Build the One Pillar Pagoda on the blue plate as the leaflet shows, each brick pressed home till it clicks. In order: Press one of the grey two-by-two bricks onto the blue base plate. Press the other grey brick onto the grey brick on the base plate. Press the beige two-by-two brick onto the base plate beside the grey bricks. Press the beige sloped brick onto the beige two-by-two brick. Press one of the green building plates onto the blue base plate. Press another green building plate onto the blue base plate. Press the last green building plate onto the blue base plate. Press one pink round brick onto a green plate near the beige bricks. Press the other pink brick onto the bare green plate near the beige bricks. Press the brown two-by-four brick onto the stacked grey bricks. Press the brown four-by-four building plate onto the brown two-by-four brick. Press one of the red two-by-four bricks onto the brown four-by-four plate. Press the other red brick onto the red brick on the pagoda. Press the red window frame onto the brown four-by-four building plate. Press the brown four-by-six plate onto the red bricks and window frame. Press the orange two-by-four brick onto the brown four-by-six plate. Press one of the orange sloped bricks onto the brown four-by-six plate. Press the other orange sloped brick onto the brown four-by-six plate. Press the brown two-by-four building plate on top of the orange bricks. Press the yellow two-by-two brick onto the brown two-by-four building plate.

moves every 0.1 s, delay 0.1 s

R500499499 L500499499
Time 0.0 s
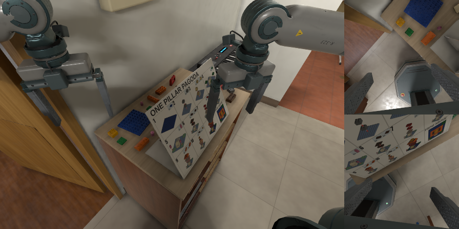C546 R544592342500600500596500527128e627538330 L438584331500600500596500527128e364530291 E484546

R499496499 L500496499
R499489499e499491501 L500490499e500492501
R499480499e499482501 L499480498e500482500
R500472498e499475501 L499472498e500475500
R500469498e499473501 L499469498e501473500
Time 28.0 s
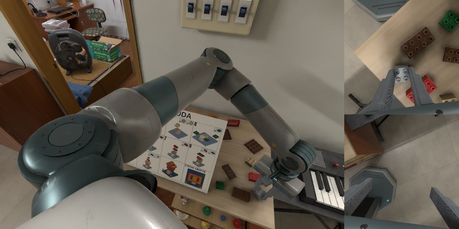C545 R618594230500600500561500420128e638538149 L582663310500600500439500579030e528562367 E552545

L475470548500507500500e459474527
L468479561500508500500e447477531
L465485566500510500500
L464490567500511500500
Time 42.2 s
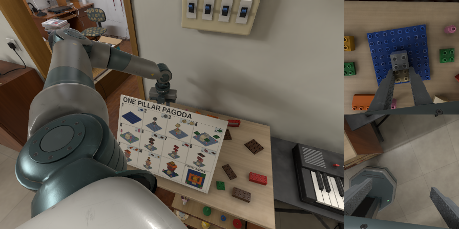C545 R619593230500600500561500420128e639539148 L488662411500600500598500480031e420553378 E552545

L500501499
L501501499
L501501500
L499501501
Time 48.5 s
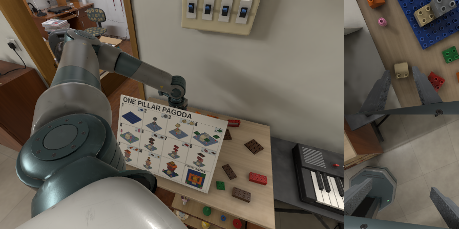C545 R619593230500600500561500420128e639539149 L503660383500600500553500585048e427555381 E552545

L499509499
L500505499
hold
L500500499500500500460
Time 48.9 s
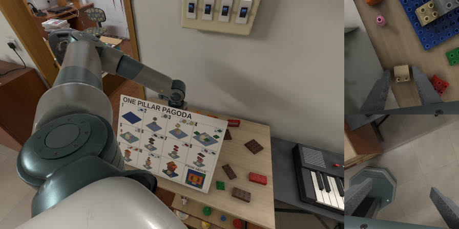C545 R619593230500600500561500420128e639539148 L503664382500600500553500585048e428556381 E552545

L499499499500500500460
L499499499500500500460
L499499499500500500490
L500497500500499500490
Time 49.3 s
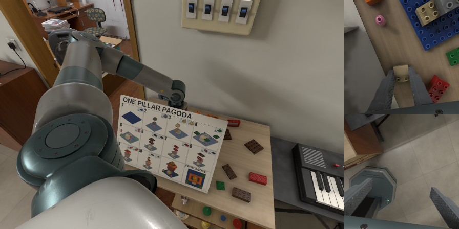C545 R619593230500600500561500420128e639539148 L503665382500600500553500585030e429556381 E552545

L499484502500495500490
L497470505500487500500
L492463511500471500500
L488466517500455500500
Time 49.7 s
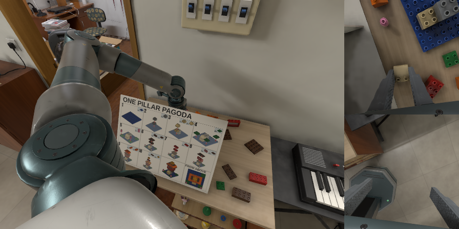C545 R619594230500600500561500420128e638539148 L503659384500600500545500589030e426555380 E552545

L486474523500444500500
L486480525500441500500
L485485526500440501500
L484488525500440501500e491496497
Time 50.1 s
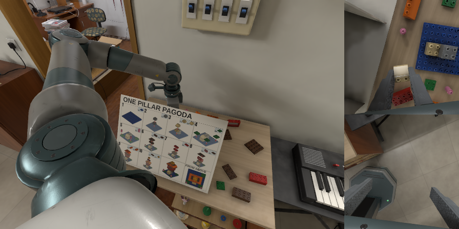C545 R619593230500600500561500420128e639539149 L498650392500600499482501598030e420553378 E552545

L484490526501440501500
L484492527501441500500
L483496529501443500500
L482503530501447500500
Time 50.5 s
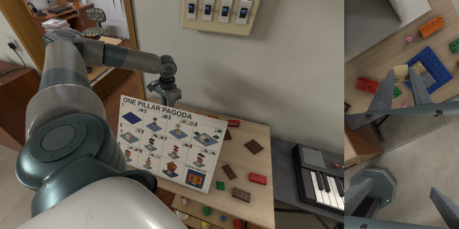C545 R619594230500600500561500420128e639539149 L493647401500600500421500561030e416553376 E552545

L486514523501461500500
L491522515501476500500
L496518506501489500500
L498509502500496500500
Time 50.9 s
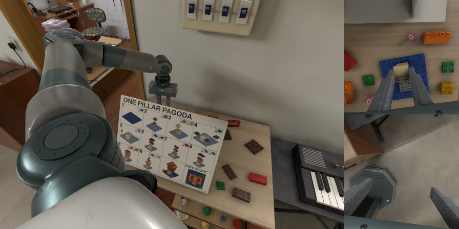C545 R619594230500600500561500420128e639539148 L488652409500600500402500521030e416554375 E552545

hold
hold
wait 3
L500502501
L500504503
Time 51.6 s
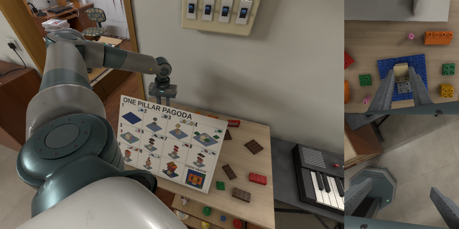C545 R619594230500600500561500420128e639539148 L488654410500600500402500519030e416554376 E552545

L500506504
L500506503
L499507502
L499507500
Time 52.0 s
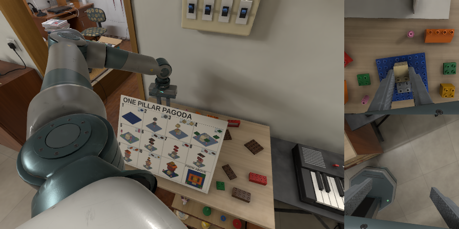C545 R619594230500600500561500420128e639539148 L488656411500600500402500519030e418555377 E552545

L500505499
L501502499
L500501499
L499501499
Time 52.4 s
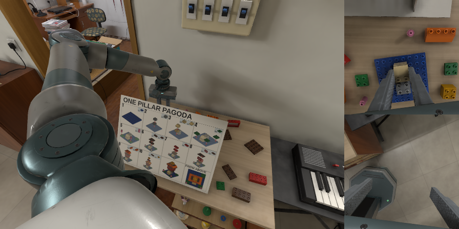C545 R619594230500600500561500420128e639539149 L488658411500600500402500519030e418555377 E552545

L499501498
L500502497
L500504498
L499507499
L498509499
L497511499500501501500
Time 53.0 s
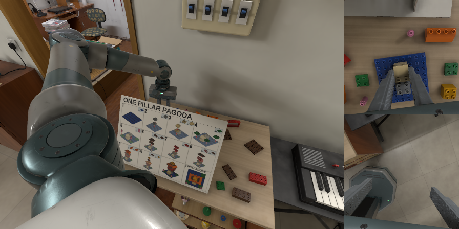C545 R619594230500600500561500420128e639539149 L488658412500600500402500519030e418555377 E552545

L497512499
hold
hold
L498505499
L500500499
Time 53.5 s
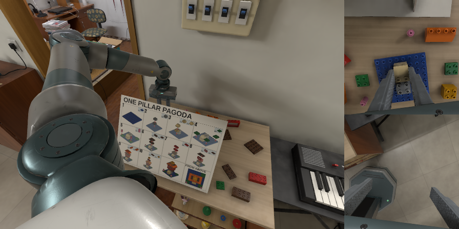C545 R619594230500600500561500420128e639539150 L488658412501600500402501520030e419555378 E552545

L501499499
L502500500e505497503
L500500499e504497503
L498500499
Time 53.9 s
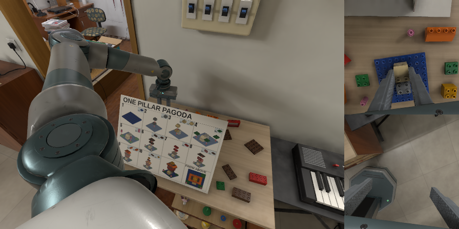C545 R619594230500600500561500420128e639539148 L488657411500600500402500520030e419555377 E552545

L498500498
L499500497
L500500498
L501501499
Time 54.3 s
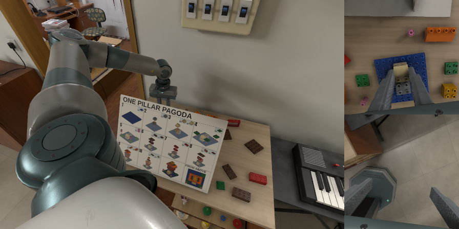C545 R619593230500600500561500420128e639539148 L488657411500600500402500520030e419554377 E552545

L500503500
L498506499
L497509499
L496511499
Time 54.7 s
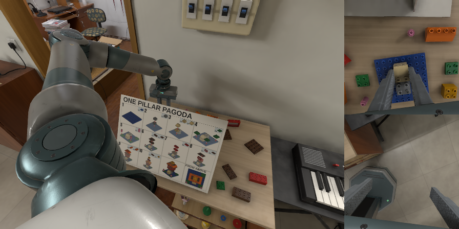C545 R619593230500600500561500420128e639539149 L489657412500600500402500520030e419554378 E552545

hold
hold
hold
L498505499
L499500499
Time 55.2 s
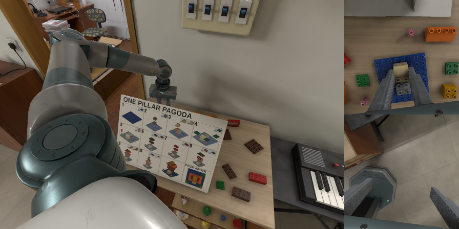C545 R619594230500600500561500420128e639539150 L488657412500600500402500520030e419554378 E552545

L499497499
L499495499
L500494499
L500495498
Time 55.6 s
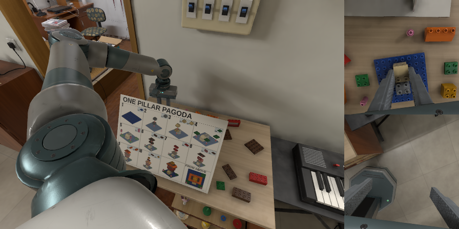C545 R619593230500600500561500421128e639539148 L488656411500600500402500520030e419554377 E552545

hold
hold
hold
L501500500
L502500500
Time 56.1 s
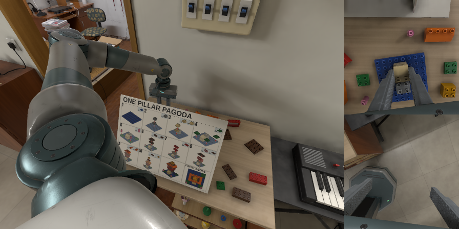C545 R619593230500600500561500420128e639539148 L488656411500600500402500520030e418554377 E552545

L501502500
L501504499
hold
L501501499
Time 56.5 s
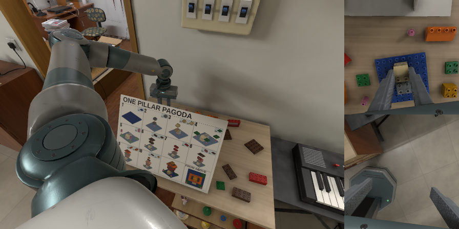C545 R619593230500600500561500420128e639539148 L489657411499600500402500520030e419554377 E552545

L500500500
L499500500
L498500499
L498500498
L499500498
L501500499
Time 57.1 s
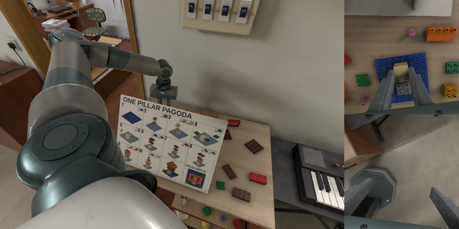C545 R619593230500600500561500420128e639539149 L489657411500600500402500520030e419554377 E552545

L501500500
L500500501
L499503500
L498506499
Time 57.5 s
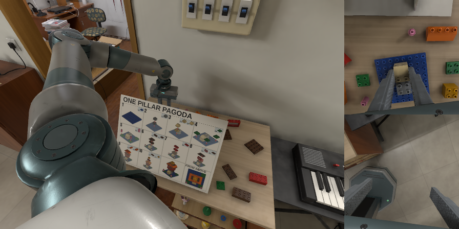C545 R619593230500600500561500420128e639539149 L489657412500600500402500520030e420554378 E552545

L497508499
L496509499
hold
hold
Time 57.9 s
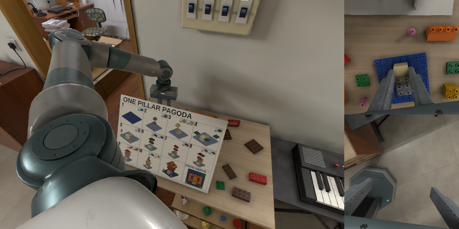C545 R619593230500600500561500420128e639539149 L489658412500600500402500520031e420554378 E552545

hold
hold
L498503499
L499500499500500500510
L500499499
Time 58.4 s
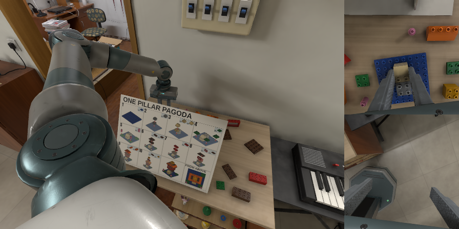C545 R619594230500600500561500420128e639539149 L489658412500600500402500520030e420554378 E552545

hold
hold
L499495498
L498484499
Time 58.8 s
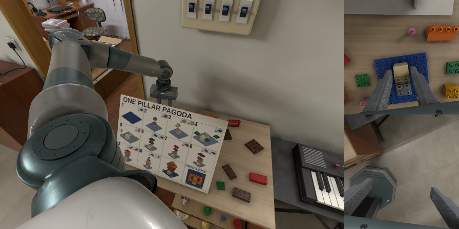C545 R619593230500600500561500420128e639539148 L489658412500600500402500520041e420554377 E552545

L495471501
L484466505500501500500
L471469509500502500503
L453483515500503500500
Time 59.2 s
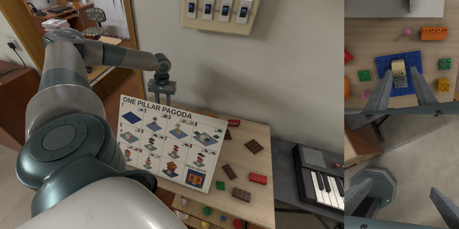C545 R619593230500600500561500420128e639539148 L486649413500600500402500521041e416553376 E552545

L442496520500504500500
L437512520500504500500
L443522519500504500500
L460529513
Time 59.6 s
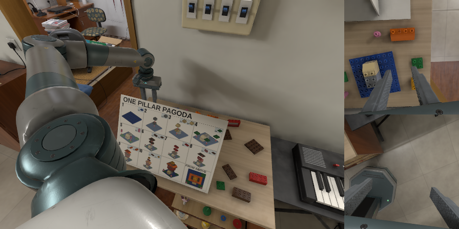C545 R619593230500600500561500420128e639539149 L467649419500600500403500525044e405554369 E552545

L477531507
L491522502
L497510500
hold
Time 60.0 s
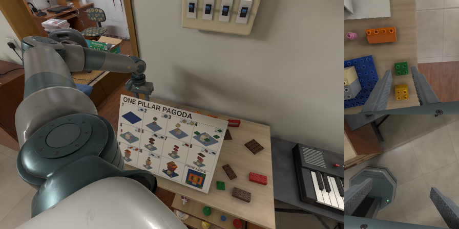C545 R619593230500600500561500420128e639539148 L459659422500600500404500527044e404554368 E552545

hold
hold
hold
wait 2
L501498498
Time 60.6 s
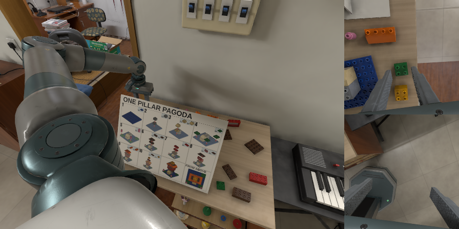C545 R619593230500600500561500420128e639539148 L458659422500600500404500527044e404554368 E552545

hold
hold
L500499499
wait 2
L500504499
L500510499
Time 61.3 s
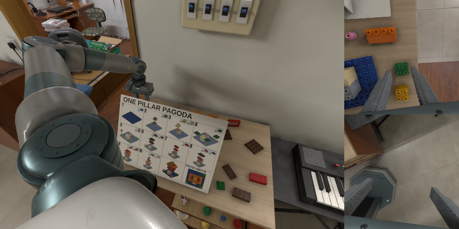C545 R619593230500600500561500420128e639539148 L459659422500600500404500527044e404554368 E552545

L500513499
L500512499
L500508499
L500504499
